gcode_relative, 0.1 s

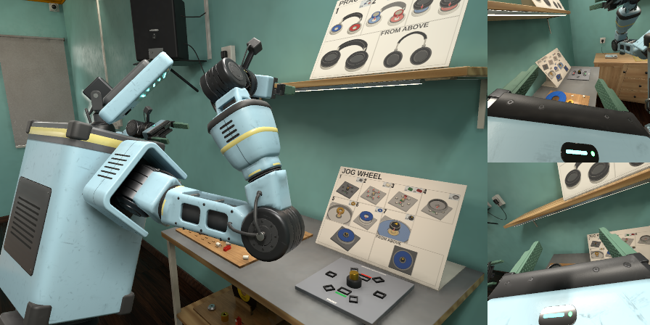R 339 -404 558, 98 20 -7, 19 -97 -15, 110. L 408 103 418, 19 -98 -7, -92 -15 -36, 110. Base. Camera -349 -941 538, 72 67 -19, 67 -74 -5

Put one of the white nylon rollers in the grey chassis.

M100 (base) 6.6 14.7 -1.6
